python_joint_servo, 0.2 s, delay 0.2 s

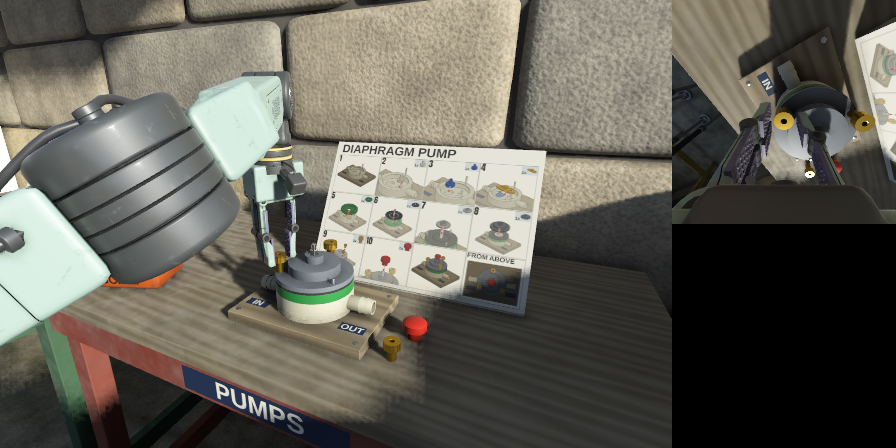R joints 48 116 -89 78 -65 96 146, 791 -60 123, 0 0 -100, 90 -43 0, 32. Torso joints 560. Base. Camera 322 -442 372, 82 47 -33, 49 -87 -1
arm.servo_j([0.838, 2.024, -1.560, 1.353, -1.129, 1.673, 2.553])
arm.gripper.move(0.032)
torso.move(0.560)
base.move(0.000, 0.000, 0.000)

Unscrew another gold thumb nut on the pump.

arm.servo_j([0.836, 2.057, -1.600, 1.352, -1.091, 1.646, 2.876])
